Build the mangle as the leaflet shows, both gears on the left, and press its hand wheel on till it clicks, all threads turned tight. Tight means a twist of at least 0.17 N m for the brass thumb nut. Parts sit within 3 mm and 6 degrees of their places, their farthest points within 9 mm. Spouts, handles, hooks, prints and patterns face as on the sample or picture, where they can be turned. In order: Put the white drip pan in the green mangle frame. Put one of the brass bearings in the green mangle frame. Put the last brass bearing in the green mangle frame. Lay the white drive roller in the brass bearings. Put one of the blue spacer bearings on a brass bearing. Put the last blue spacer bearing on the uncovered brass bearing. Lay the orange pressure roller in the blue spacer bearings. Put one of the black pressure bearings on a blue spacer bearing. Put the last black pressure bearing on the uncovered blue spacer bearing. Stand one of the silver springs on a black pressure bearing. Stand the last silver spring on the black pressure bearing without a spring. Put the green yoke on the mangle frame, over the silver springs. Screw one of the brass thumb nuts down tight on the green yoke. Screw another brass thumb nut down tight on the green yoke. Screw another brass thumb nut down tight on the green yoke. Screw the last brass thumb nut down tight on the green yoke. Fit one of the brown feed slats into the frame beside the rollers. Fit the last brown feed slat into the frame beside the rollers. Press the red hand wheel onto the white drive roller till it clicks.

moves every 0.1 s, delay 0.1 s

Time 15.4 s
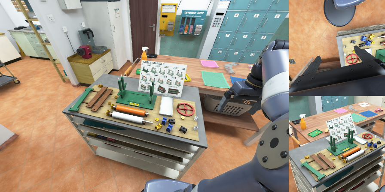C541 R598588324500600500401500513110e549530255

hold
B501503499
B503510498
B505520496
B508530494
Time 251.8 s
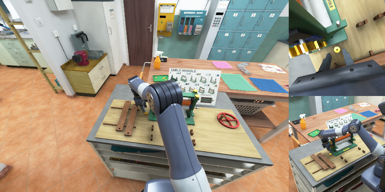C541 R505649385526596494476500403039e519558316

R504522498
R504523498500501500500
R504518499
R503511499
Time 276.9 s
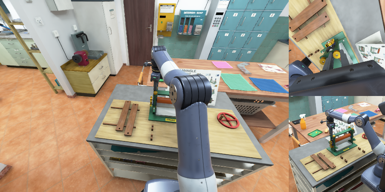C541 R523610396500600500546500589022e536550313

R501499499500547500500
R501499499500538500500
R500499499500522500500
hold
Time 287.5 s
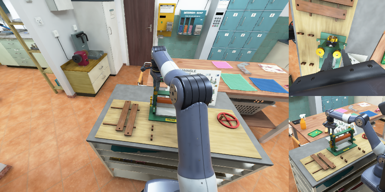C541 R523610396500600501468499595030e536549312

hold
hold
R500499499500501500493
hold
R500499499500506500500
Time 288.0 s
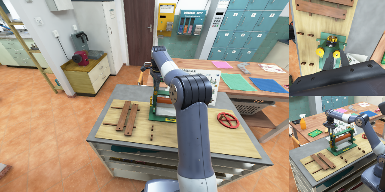C541 R523610396501600501468500595022e536549312

R501499499500516500500
R501499499500530501504
R501499499500543501500
R501499499500550500490
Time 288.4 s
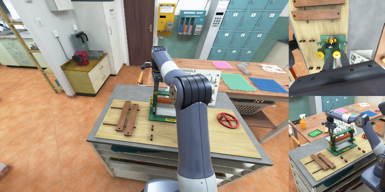C541 R523610396500600500497500600024e536550313

R501499499501552500500
R500499499501546500500
R500499499500535500500
R501499499500523500500
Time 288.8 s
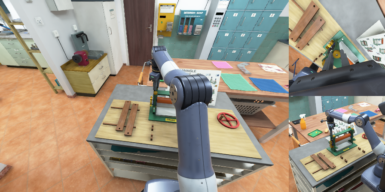C541 R523610396500600500561500579024e536550312

R501499499500512500490
hold
hold
R501499499501513500500
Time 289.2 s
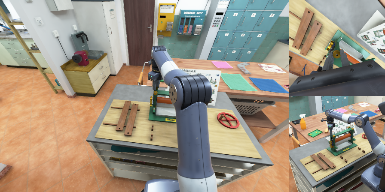C541 R523610396500600500572500569024e536550313

R501499499501525500500
R501499499500530500500
R501499499500528500500
R501500499500518500500
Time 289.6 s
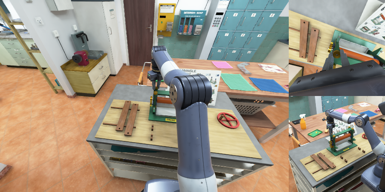C541 R523610396500600500591500541023e536550313

hold
R501500499500501500504
hold
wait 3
R501500499500500500510
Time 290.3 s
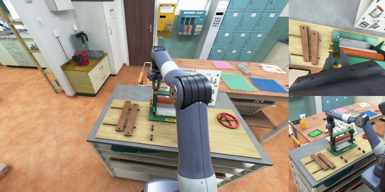C541 R523610396500600500595500532022e536550313

R501500499500500500508
hold
hold
R501498499500495500500
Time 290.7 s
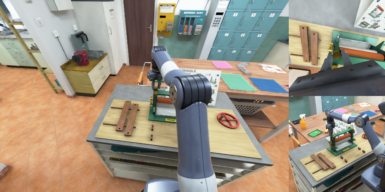C541 R523610396500600500595500532030e536550313

R501498499500484500500
R501499499500471500500
R500499498500458500500
R500499498500450500500
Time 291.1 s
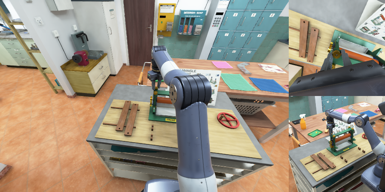C541 R523610396500600500585500553030e536550313

R501499499500448500500
R501499499500447500500
R501499499500448501500
R501499499500449501500
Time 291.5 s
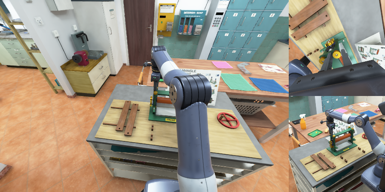C541 R523610396501600500524500597030e536550313

R501499499500447500500
R501499499500448500500
R500499499500447500500
R501499499500454500500
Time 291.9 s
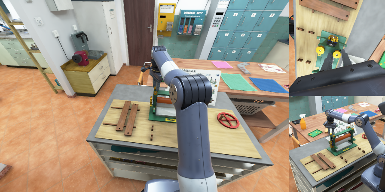C541 R523610396500600500449500586030e536550312

R501499498500464500500
R501499498500478500500
R501499499500490500500
hold
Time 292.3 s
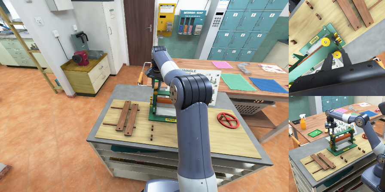C541 R523610396500600501412500547030e536549312

hold
R500499499500501500488
hold
R501500498500500500500
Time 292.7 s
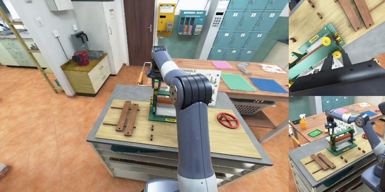C541 R523610396500600500411500545026e536550313

R501500498500500500493
R501500498500506500500
R501500498500516500500
R501500499500529500500
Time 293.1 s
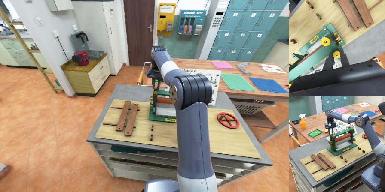C541 R523610396500600500414500550023e536550312

R501500499500542500500
R501500499500550500490
R501499499501552500500
R501499499501553500500
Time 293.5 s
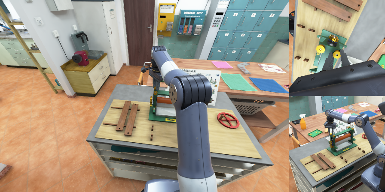C541 R523610396500600500459500591023e536550313

R501499499500552500500
R501499499500552500490
R501499499501552500490
R500499499501547500500
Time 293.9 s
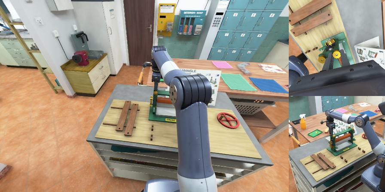C541 R523610396500600500534500594023e536550313

R500499499500536500500
R501499499500523500500
R501499499500511500490
hold
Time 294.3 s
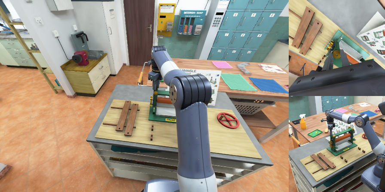C541 R523610396500600500571500570024e536550313

hold
R501499499501502500500
hold
hold
R501499499500513500500
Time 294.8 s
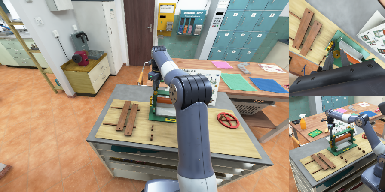C541 R523610396500600500572500569024e536550313

R501499499500525500500
R501499499500530500500
R501499499500528500500
R501499499501518500500
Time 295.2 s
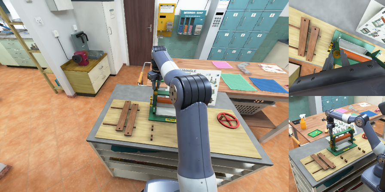C541 R523610396500600500589500546023e536550313

hold
R501499499500501500504
hold
hold
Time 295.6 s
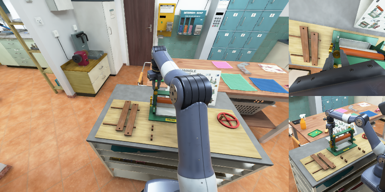C541 R523610396500600500595500531022e536550313

hold
R501499499500500500510
R501499499500500500508
hold
hold
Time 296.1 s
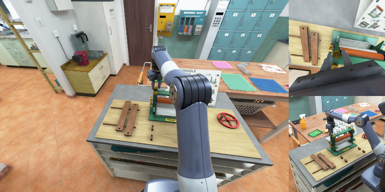C541 R523610396500600500595500531030e536550313

R501499498500494500500
R501499498500483500500
R501499499500471500500
R501500499500458500500
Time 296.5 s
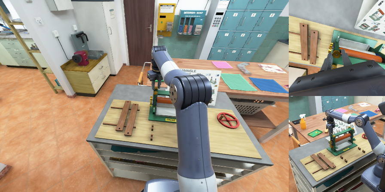C541 R523610396500600500591500542030e536550313

R501500499500450500500
R500499499500448500500
R500498499500447500500
R501499499500447500500
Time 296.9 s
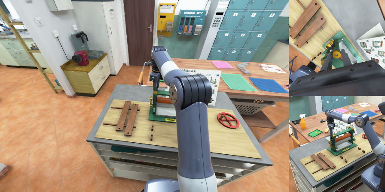C541 R523610396500600500543500590030e536550313

R501499499500448500500
R501499498500449500500
R501499498500453500500
R501499499499464500500
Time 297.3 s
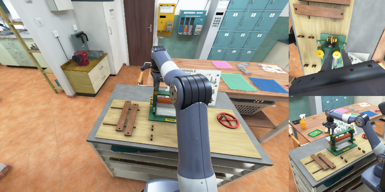C541 R523610396501600501466499594030e536549312

R501499499499477500500
R501499499500490500500
hold
hold
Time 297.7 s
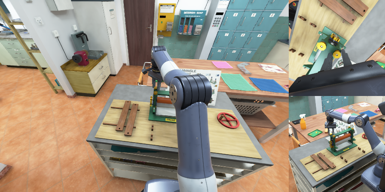C541 R523610396501600500434500575030e536550312

R500499499500500500488
hold
hold
hold
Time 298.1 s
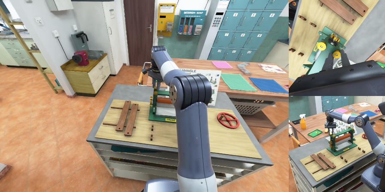C541 R523610396501600500434500575024e536550313

R501500499500506501500
R501500499500516501500
R501500499500529500490
R501500499500542500500
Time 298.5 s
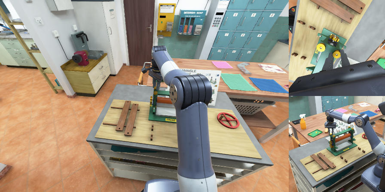C541 R523610396500600500447500585024e536550313

R501499498501549500500
R501499499501551500500
R500499499500552500490
R501499499500552500490
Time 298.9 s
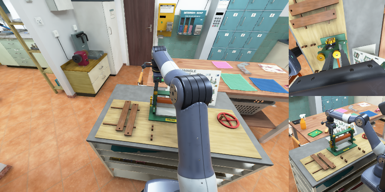C541 R523610396500600500515500599024e536549312

R501499499500547500500
R501499499500536500500
R501499499501523500500
R501499499501511500490
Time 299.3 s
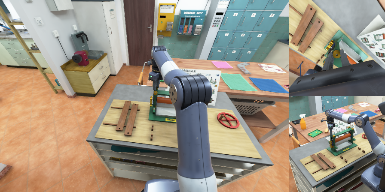C541 R523610396500600500568500573024e536550313

hold
hold
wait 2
R501499499500502500510
R501499499500501500509
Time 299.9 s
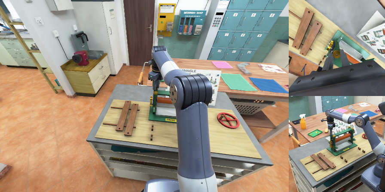C541 R523610396500600500572500570024e536549312

R501499499500501500500
hold
R500494499500499500521
R500485499500497500500
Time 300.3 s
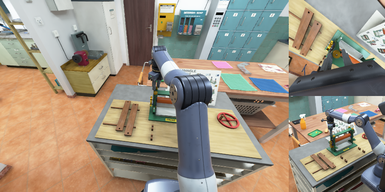C541 R523610396500600500572500569033e536550313

R497480498500488500500
R491481496500474500500
R481493493500464500500
R470512491500460500500
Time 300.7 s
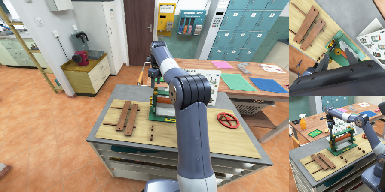C541 R521603396500600500557500582054e535550312

R463526489500459500500
R461530489500459500500
R461530489500459501500
R462530489500459501500
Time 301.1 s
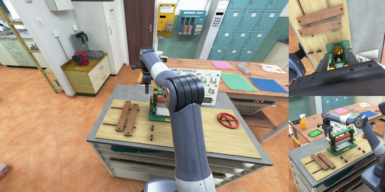C541 R506612392501600500499500600054e529549311

R461531489500459500500
R461531489500459500500
R462529489500459501500
R462530488500459501500
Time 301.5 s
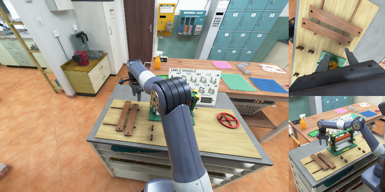C541 R489625388500600500442500581054e521552311

R462529489501460501500
R463530489500460500500
R470526491500467500500
R481520494500479501500
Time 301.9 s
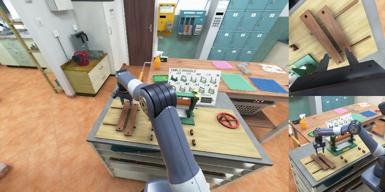C541 R472639384500600501406500533054e512557312

R492512497500490501500
R497505498
hold
hold
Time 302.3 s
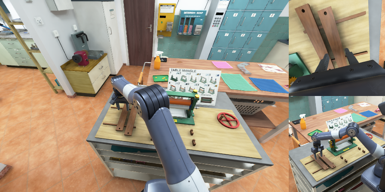C541 R466645382500600500401499513054e509560313

hold
R502508499
R502518499501500500500
R501524500
R500524499
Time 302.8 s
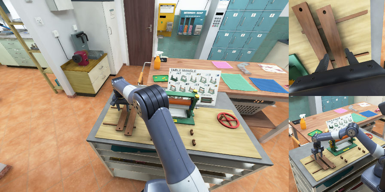C541 R466649382499600501401499513054e508561314

R501518499
R501510499
R501504499
R501501499
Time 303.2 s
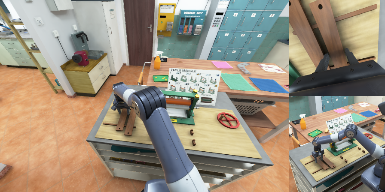C541 R466657383499600501401499513054e507564316

hold
R501498499500500500486
hold
hold
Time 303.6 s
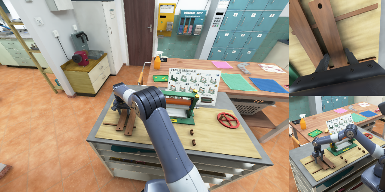C541 R466658382500600501401499513052e507564316

hold
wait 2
R503490498500498500490
R507482495500496500500
R518478486501490500500
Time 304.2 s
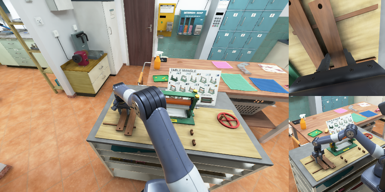C541 R467657382500600501401500512045e508563316

R529479477502484500500
R537480472502480500500
R541482469501477499500
R541483469501477498500
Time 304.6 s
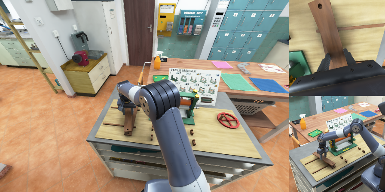C541 R478648374499600503401499490045e516550306

R540483469502477498500
R541483468502477498500
R542483470502477498500
R544483479501477498500
